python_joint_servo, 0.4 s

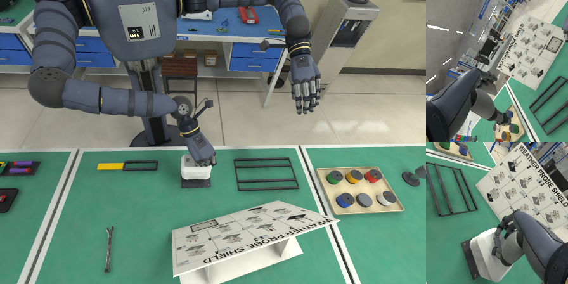R joints 83 13 -105 88 45 -59 77, 575 47 137, 0 0 -100, 96 27 0, 1, tips 14 34 107, 20 55 109, 7 45 63, -10 43 56, -22 41 51. L joints 108 74 -106 105 76 -34 0, 610 347 347, 42 10 -90, -77 56 -30, 92, tips 15 6 124, 21 -101 125, 4 -100 126, -12 -101 122, -27 -97 106. Torso joints 769. Camera 901 -137 763, -50 32 -80, 45 89 8
right.servo_j([1.441, 0.228, -1.828, 1.535, 0.794, -1.038, 1.343])
right.gripper.move(0.001)
right.move_thumb(0.014, 0.034, 0.107)
right.move_index(0.020, 0.055, 0.109)
right.move_middle(0.007, 0.045, 0.063)
right.move_ring(-0.010, 0.043, 0.056)
right.move_little(-0.022, 0.041, 0.051)
left.servo_j([1.877, 1.290, -1.853, 1.828, 1.335, -0.597, 0.007])
left.gripper.move(0.092)
left.move_thumb(0.015, 0.006, 0.124)
left.move_index(0.021, -0.101, 0.125)
left.move_middle(0.004, -0.100, 0.126)
left.move_ring(-0.012, -0.101, 0.122)
left.move_little(-0.027, -0.097, 0.106)
torso.move(0.769)

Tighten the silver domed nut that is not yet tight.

right.servo_j([1.434, 0.171, -1.819, 1.510, 0.777, -1.200, 1.544])
right.gripper.move(0.000)
right.move_thumb(0.019, 0.050, 0.097)
right.move_index(0.022, 0.039, 0.098)
right.move_ring(-0.010, 0.043, 0.055)
left.servo_j([1.879, 1.289, -1.852, 1.824, 1.342, -0.599, 0.001])
left.gripper.move(0.091)
left.move_ring(-0.012, -0.100, 0.121)
left.move_little(-0.028, -0.100, 0.105)
torso.move(0.767)
